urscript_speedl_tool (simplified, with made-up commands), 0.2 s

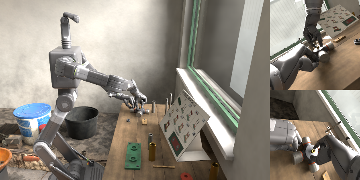R 56 677 1551, 0 100 -2, 81 1 58, 13, tips 14 27 124, 16 66 126, 7 44 73, -10 40 63, -22 40 57. L 0 715 1600, 46 83 -32, -83 53 19, 0, tips 14 -40 123, 23 -49 125, 6 -49 125, -10 -41 60, -21 -40 54. Base. Camera 739, 1 33 94, 100 -3 0

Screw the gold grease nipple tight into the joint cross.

right: speedl(in_tool([-0.001, -0.004, 0.002, -0.01, -0.01, -1.32]), a=5)
right: rq_move(221)
right: set_thumb([0.000, 0.000, 0.000])
right: set_index([0.000, 0.000, 0.000])
right: set_middle([0.000, 0.000, 0.000])
right: set_ring([0.000, 0.000, 0.005])
right: set_little([0.000, -0.002, 0.005])
left: speedl(in_tool([0.000, 0.000, 0.000, 0.00, 0.00, 0.00]), a=5)
left: rq_move(255)
left: set_thumb([0.000, 0.000, 0.000])
left: set_index([0.000, 0.000, 0.000])
left: set_middle([0.000, 0.000, 0.000])
left: set_ring([0.000, 0.000, 0.000])
left: set_little([0.000, 0.000, 0.000])
set_base([0.000, 0.000, 0.00])
